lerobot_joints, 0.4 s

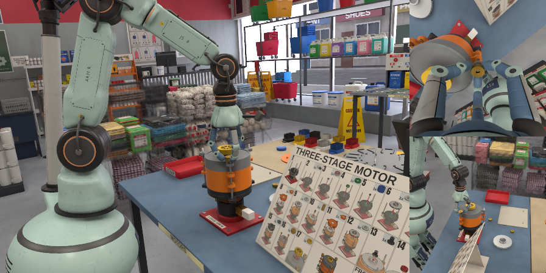R joints 26 2 119 5 52 137, 331 -162 1045, 0 0 -100, -97 -25 0, 28, tips 0 -22 146, 19 11 147, -19 11 147. Torso joints 273. Base. Camera -186 -898 1327, 50 83 -24, 85 -53 -8
{"j1.pos": 26.3, "j2.pos": 2.1, "j3.pos": 119.2, "j4.pos": 4.8, "j5.pos": 51.7, "j6.pos": 136.6, "grip.pos": 20, "thumb_x.pos": 0.0, "thumb_y.pos": -22.1, "thumb_z.pos": 146.4, "index_x.pos": 19.0, "index_y.pos": 10.5, "index_z.pos": 146.8, "middle_x.pos": -19.4, "middle_y.pos": 11.2, "middle_z.pos": 146.6, "t1.pos": 273.4, "forward.pos": 0.0, "left.pos": 0.0, "turn_left.pos": 0.0}

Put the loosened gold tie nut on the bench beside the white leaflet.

{"j1.pos": 26.4, "j2.pos": 2.2, "j3.pos": 119.2, "j4.pos": 4.8, "j5.pos": 51.7, "j6.pos": 130.7, "grip.pos": 6, "thumb_x.pos": 0.0, "thumb_y.pos": -16.7, "thumb_z.pos": 146.3, "index_x.pos": 16.3, "index_y.pos": 9.8, "index_z.pos": 146.7, "middle_x.pos": -16.9, "middle_y.pos": 10.2, "middle_z.pos": 146.8, "t1.pos": 273.4, "forward.pos": -0.2, "left.pos": -0.1, "turn_left.pos": 0.0}
